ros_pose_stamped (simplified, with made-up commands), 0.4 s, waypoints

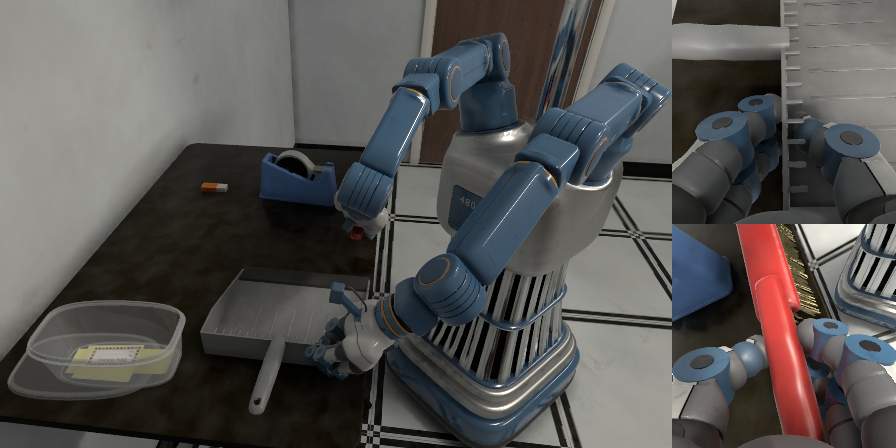R 518 -56 825, -44 -56 -70, -38 82 -42, 10, tips 0 -19 115, 16 17 116, -16 12 114. L 766 160 799, 54 -53 -66, -70 -71 0, 0, tips 0 11 115, 15 -8 119, -15 -8 119. Camera 1044 544 1359, -50 -65 -57, -79 61 0
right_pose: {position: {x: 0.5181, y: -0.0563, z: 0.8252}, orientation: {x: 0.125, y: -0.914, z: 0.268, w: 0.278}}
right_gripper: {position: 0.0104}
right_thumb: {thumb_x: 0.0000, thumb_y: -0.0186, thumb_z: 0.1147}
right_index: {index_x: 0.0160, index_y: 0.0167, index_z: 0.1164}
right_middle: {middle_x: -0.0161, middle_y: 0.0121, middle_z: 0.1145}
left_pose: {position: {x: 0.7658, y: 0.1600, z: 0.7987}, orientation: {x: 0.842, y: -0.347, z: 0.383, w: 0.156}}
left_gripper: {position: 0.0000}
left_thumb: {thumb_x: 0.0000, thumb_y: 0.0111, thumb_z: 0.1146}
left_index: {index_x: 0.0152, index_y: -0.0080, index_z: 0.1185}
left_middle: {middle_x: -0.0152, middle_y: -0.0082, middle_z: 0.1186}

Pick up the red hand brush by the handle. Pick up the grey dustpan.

right_pose: {position: {x: 0.5178, y: -0.0557, z: 0.8258}, orientation: {x: 0.125, y: -0.915, z: 0.267, w: 0.277}}
right_gripper: {position: 0.0000}
right_thumb: {thumb_x: 0.0000, thumb_y: 0.0000, thumb_z: 0.1012}
right_index: {index_x: 0.0154, index_y: 0.0009, index_z: 0.1066}
right_middle: {middle_x: -0.0143, middle_y: 0.0037, middle_z: 0.1097}
left_pose: {position: {x: 0.7650, y: 0.1598, z: 0.8012}, orientation: {x: 0.842, y: -0.347, z: 0.383, w: 0.156}}
left_thumb: {thumb_x: 0.0000, thumb_y: -0.0073, thumb_z: 0.0998}
left_index: {index_x: 0.0152, index_y: 0.0087, index_z: 0.1061}
left_middle: {middle_x: -0.0152, middle_y: 0.0087, middle_z: 0.1061}
